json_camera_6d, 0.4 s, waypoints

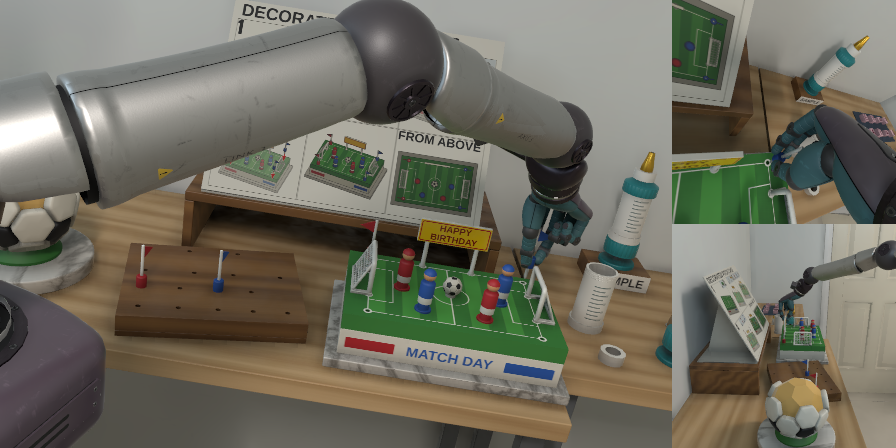R 273 44 1058, -18 88 43, 58 -26 77, 6, tips 15 35 124, 23 54 126, 6 58 125, -10 41 59, -22 40 54. Camera 540, 15 -90 -40
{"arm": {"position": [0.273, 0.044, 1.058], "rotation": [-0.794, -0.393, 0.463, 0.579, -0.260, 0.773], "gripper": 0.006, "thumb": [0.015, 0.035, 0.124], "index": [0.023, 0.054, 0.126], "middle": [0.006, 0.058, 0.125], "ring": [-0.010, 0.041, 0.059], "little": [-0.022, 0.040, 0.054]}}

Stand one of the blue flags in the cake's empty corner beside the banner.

{"arm": {"position": [0.270, 0.053, 1.062], "rotation": [-0.789, -0.397, 0.469, 0.587, -0.263, 0.766], "gripper": 0.000, "thumb": [0.016, 0.040, 0.123], "index": [0.022, 0.050, 0.124], "middle": [0.006, 0.055, 0.124], "ring": [-0.010, 0.041, 0.059], "little": [-0.021, 0.040, 0.054]}}
